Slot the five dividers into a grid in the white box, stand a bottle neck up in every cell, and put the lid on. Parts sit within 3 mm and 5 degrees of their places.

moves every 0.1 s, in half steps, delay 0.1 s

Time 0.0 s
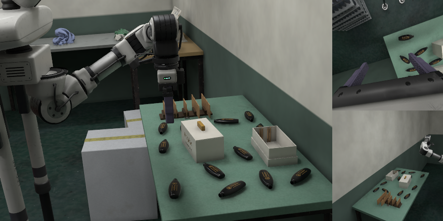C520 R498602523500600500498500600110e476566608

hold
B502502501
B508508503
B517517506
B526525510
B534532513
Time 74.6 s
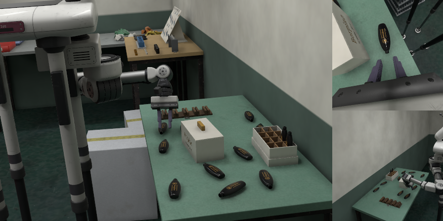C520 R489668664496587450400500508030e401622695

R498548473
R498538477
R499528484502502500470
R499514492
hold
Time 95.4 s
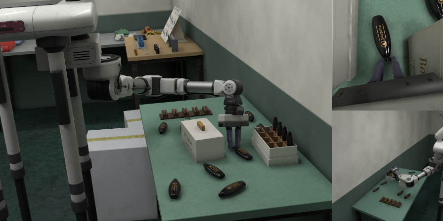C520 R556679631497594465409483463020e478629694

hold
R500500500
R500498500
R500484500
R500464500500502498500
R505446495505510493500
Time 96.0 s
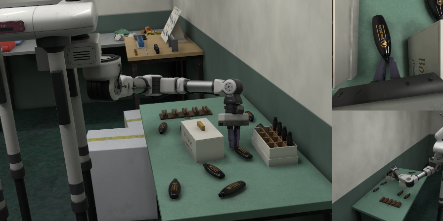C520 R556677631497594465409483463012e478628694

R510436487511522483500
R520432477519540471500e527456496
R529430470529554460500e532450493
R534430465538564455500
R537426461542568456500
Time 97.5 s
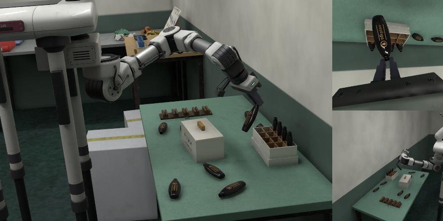C520 R576626610555579527454501589012e502578675

R500500500500500500500
R500502500
hold
R500500500500500500500
R500500500
R507500497503502494500
R515500492504506486500
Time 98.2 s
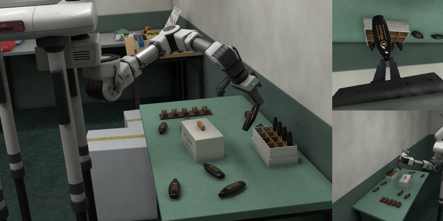C520 R576626610555579528455500589012e502576674

R535500481511512469500e509504491
R555500474516518452500e517510484
R566502466522520441500e526512476
R567504464522520441500e531514469
R549522469520516453500e533526471
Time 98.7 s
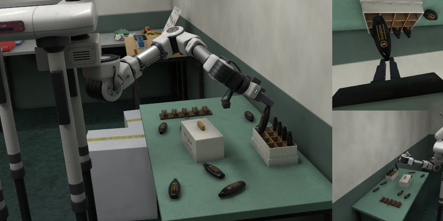C520 R586626605579555528465502594012e506578671

R531544481513510468500
R516560490507504483500
R507564497
R500564500
R500564502500500500500e514522486
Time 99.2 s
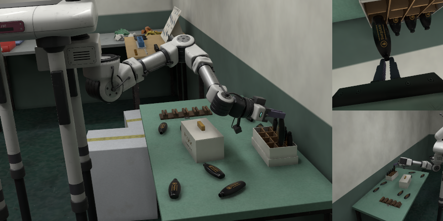C520 R594637600592531526473501596012e513586665

R500560500e516504478
R500550500e513506480
R500534500e508510491
R500522500
hold
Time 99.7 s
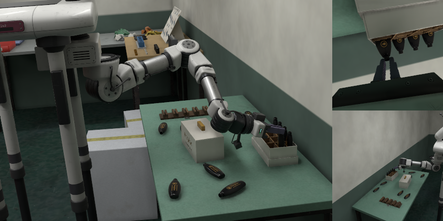C520 R594650600592530526473501596012e516590662

hold
hold
R500502500500500500518
hold
hold
hold
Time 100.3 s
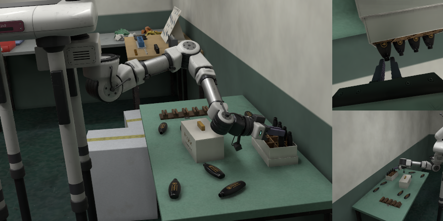C520 R594651600592530526473500596023e516591661

hold
hold
R498498500
R490484498
R482470497498500500500
R477460504488494500500
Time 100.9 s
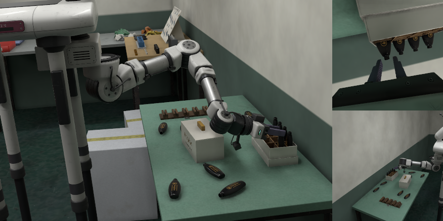C520 R593649600592530526473501596030e516590662

R473462514473488502500
R472480534453478501500
R474500550436468498500
R470512560425460498500
R466514561423454498500
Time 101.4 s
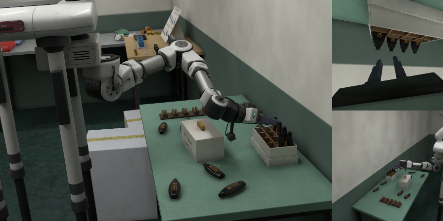C520 R586644608587540529457534583030e510592671

R462514561426450496500
R462514561428448495500
R464514561430446493500e451554541
R467514564434442493500e456528533
R471512564436438492500e459520530
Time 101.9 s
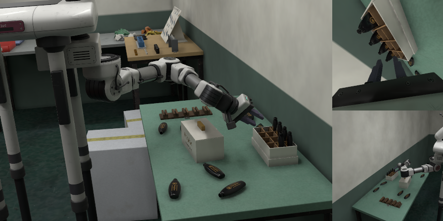C520 R577648623575557533435573521030e497610686

R475512565438436492500e462520524
R481514566441434490500e464524521
R487514567445432489500e469516517
R491514567449428490500e473514516
R495512568451426488500e477498515
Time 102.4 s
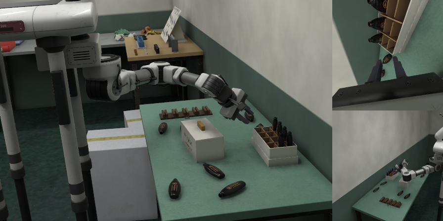C520 R572651640559571539451570447030e487615692

R499512569454424486500e482508509
R503510569458424485500e489502504
R509512570462422486500e496508501
R515510571466420484500e502502498
R521512570468418483500e509500495
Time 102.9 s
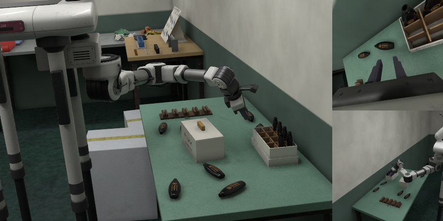C520 R572654658540581543509543410030e483616694

R525510573472418483500e515488492
R529510573477416482500e522486489
R533508572481418481500
R532508566487424482500
R527508561490432484500e529488482
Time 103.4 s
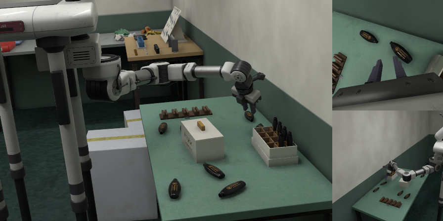C520 R579657676520586547574518435030e487615692

R521510556494436485500e525488484
R520514554497438483500e525498482
R517524547496442485500
R513528543498448486500
R509532534500460490500
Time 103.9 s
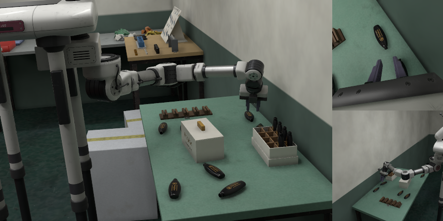C520 R584661689504587549598505483030e494615687

R504534525501470492500
R502524512501484496500
R501510504
hold
hold
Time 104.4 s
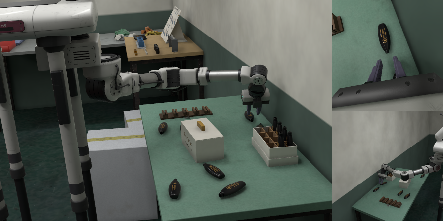C520 R585667694499587549600500501030e497619684

hold
R498518510
R499536520
R498552528
R500550528
R498542522
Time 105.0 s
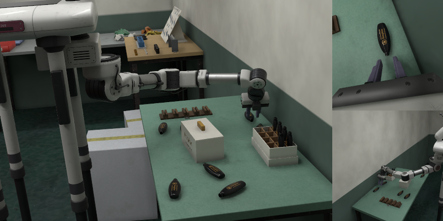C520 R585672697499587550600500501030e496621684

R499528516500500498470
R501514508
hold
hold
hold
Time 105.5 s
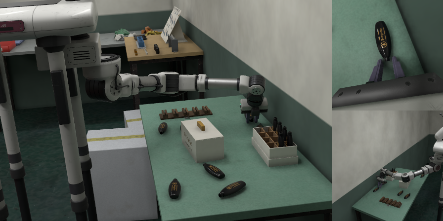C520 R585679701500587550600499501019e495624684

hold
R500498500
R500484500
R498466498500502502500
R496450489499514506500
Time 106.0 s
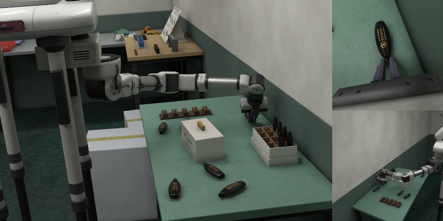C520 R585677701500587550600500501012e495623684

R491446478498528512500
R484452461497550520500
R476458446496570526500
R466462434495584530500
R458462431497588530500
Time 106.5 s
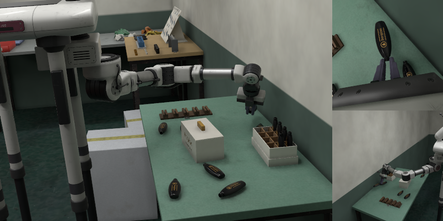C520 R581665692507588547591514462012e491616689

R455464428501588531500
R455464426503588529500
R457464426506590527500e469470519
R461462429506590525500
R467462430508590524500
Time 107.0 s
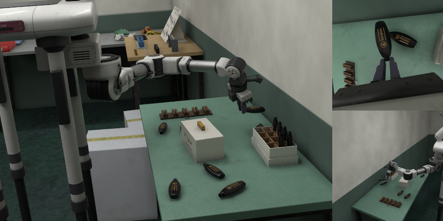C520 R570656673518590539532532411012e482608695

R473462431510590524500
R477462431513590522500
R482460434515590519500
R488460437518590515500
R492462438522590516500e501466496
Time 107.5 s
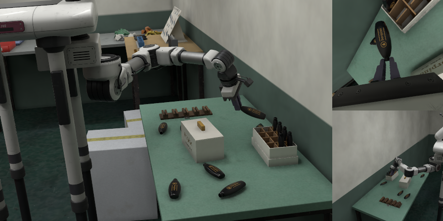C520 R564646656530590531455542421012e478598697

R496462439524590514500e505468493
R502462439524588512500e508468491
R505460442527588510500e508468491
R511460443529588509500
R517460444531588507500
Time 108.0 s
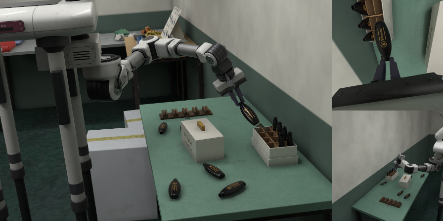C520 R564636641541588523412545487012e479589695

R521462447534588505500
R524462449538586504500
R526460450538584502500
R528462452536576502500
R525468459533568499500
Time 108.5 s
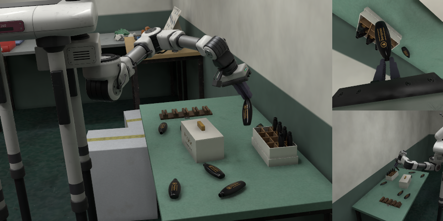C520 R570626628552584515429532563012e483580691

R520476461533562499500
R516482462533560497500
R514490464531554497500
R509498467527548496500
R506508473523538498500e511502494
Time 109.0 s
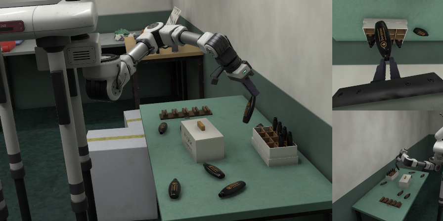C520 R574621618559580509472510596012e486575687

R503516480517528497500
R502516488510516500500
hold
hold
hold
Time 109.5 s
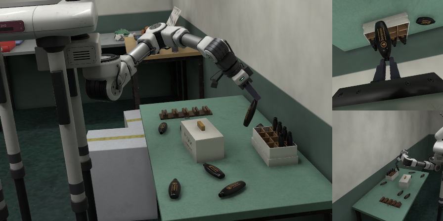C520 R575623614561579507489500599012e489575686

R512500500499500492500
R529504499501500482500
R557512497503500466500
R578520494506500452500
R574536492505500454500
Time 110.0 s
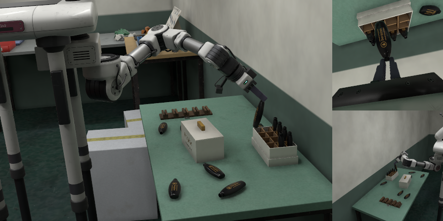C520 R583625614573568508489500599012e490577685

R556552493504500464500
R529564495501500480500
R511566498
R500566500
R500564500
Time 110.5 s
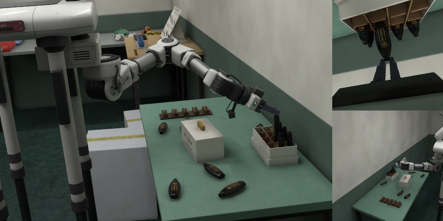C520 R593639613586550510489500599012e497590684

R500558500e506546503
R500550500e504540503
R498536500
R500520500
R500508500
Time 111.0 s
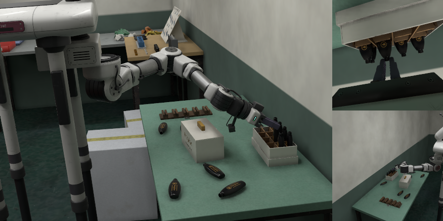C520 R593651613586550510489500599012e499599684

hold
hold
hold
R500500500500500500518
hold
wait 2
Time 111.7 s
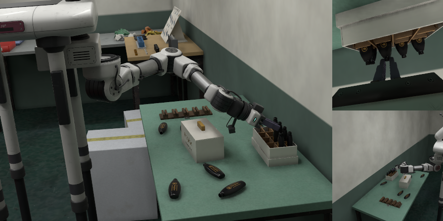C520 R593652613586550510489500599019e499600684

hold
hold
R496492499
R488476498
R483462507495498503500
R480458521488494510500
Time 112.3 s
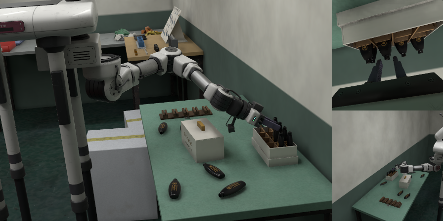C520 R592650613586550510489500599030e498599684

R486470546476484521523
R495492572462474532500
R501510593455464541500
R502516604452458545500
R502516604456454546500e479512515
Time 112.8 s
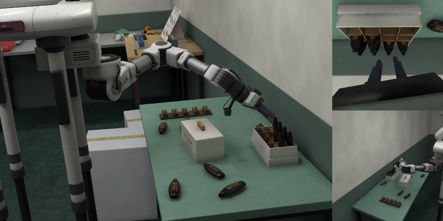C520 R589645627572569509470519593030e489594690

R500516603460450548500e493516507
R498518603464446549500
R497522605470444550500
R498538603476442549500
R498566599482442548500
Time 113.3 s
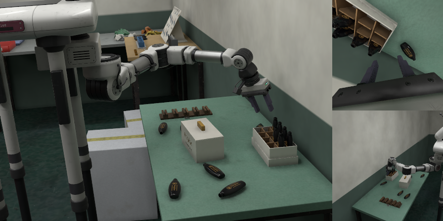C520 R589649653534594504424525561053e488597691

R498578587487450542500
R500572565493462533500
R500548540497478520500
R499524518501490508500
hold
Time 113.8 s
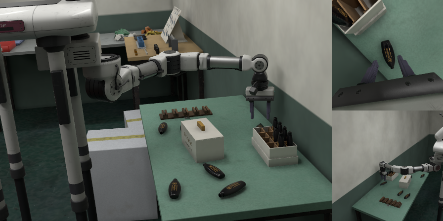C520 R589665672500600499403501526053e498603684

hold
hold
hold
R502520500
R502540500
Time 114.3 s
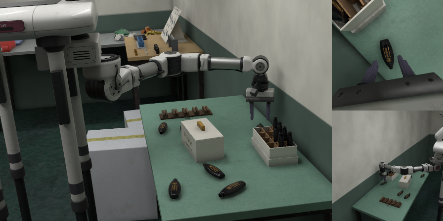C520 R589666672500600500403500525053e499603684

R500558498
R500558500
R500548500
R500532500500500500482
R500516500
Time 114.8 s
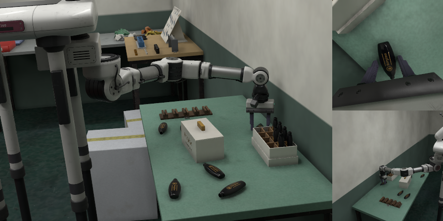C520 R589679672500600500403500525053e499609683

hold
hold
hold
hold
R500498500
R500486500
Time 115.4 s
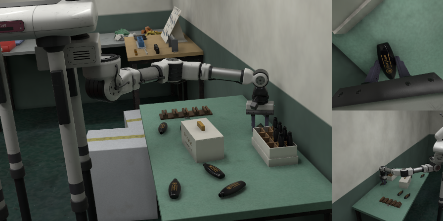C520 R589680672500600500403500525040e499610683

R496474499500498500500
R482472499500488500500
R462478496500478500500
R436490494500462500500
R418500493500450500500
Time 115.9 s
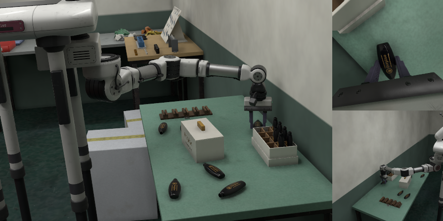C520 R585675672500600500401500517040e496607686

R424514494500454500500
R446524493498468502500e460518524
R474528496498484502500
R492522499
R498512502
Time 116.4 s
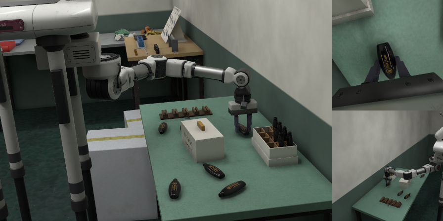C520 R570678671500600500401500486040e483609695

R500504500
hold
hold
R500500500500500500513
hold
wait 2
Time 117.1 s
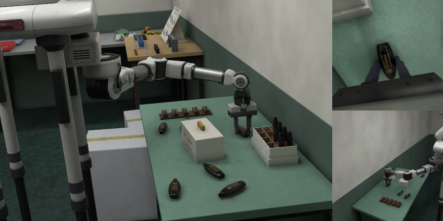C520 R570680671500600500401500485040e483610695

hold
hold
R500492500
R500476500
R498462512494500499500
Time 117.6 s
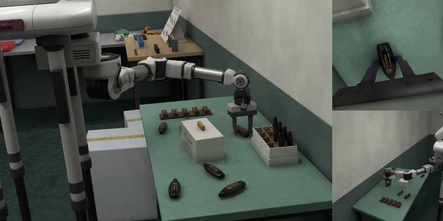C520 R570679671500600500401500485053e483610695

R495456530480500497500
R490460559461500494477
R488466587440500492500
R487472595436500492500
R489480579447500491500
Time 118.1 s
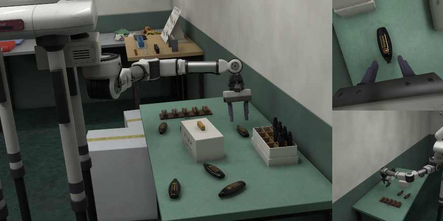C520 R568669684504595469401500486053e476611698

R494488548466500495500
R497494522
R499498504
R500500500500500500500
hold
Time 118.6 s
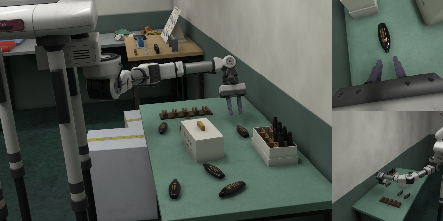C520 R567667693507587450401500486030e475616698

hold
R500500500
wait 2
R502518490
R503534478
R503548468
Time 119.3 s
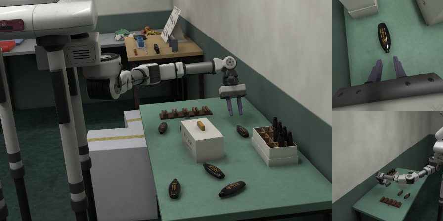C520 R567669692507586450401500486030e475617698

R505548468500498500500
R504542476
R503530484500500500470
R501514492500500500500
hold
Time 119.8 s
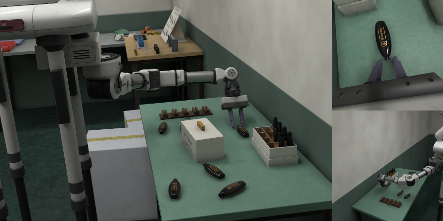C520 R568679686507586450401500485030e475623697

R500500500
hold
hold
R500498500
R500484500
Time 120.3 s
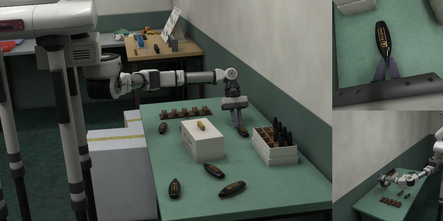C520 R568679685507586450401500485012e475623697

R501464496502502498500
R501444482506510489500
R504432462512520478500
R507426432522538463500
R509426406534552451500
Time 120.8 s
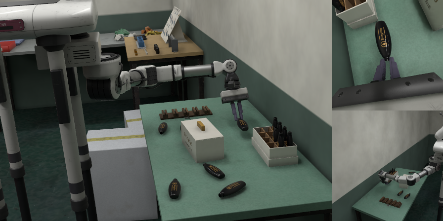C520 R569667680512588455401511494012e472619699

R511424392541562446500
R512422390545564446500
R512420388550564451500
R510420386554564454500
R510420386557564459500e534434489
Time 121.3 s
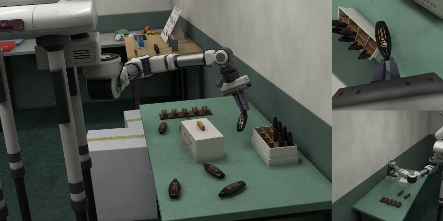C520 R571648653535591479427541555012e468609701

R510420390561564461500e548426477
R512420390564562466500e560414465
R511420394564556470500
R508436414552544478500
R506456440539530486500
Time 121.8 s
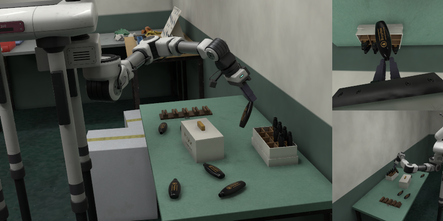C520 R574627626558582502479512597012e480589695

R505478468519516493500
R502492488507506497500
hold
hold
R512502504501500494500
